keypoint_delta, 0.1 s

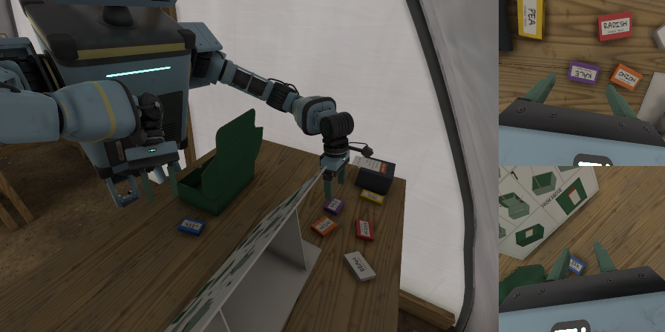R -204 369 422, 23 82 -52, -91 0 -41, 45. L 284 467 574, 16 98 -13, -64 0 -77, 94. Base. Camera 544, 1 56 83, 100 -1 0

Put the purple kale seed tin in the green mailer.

L501507498 B500500500
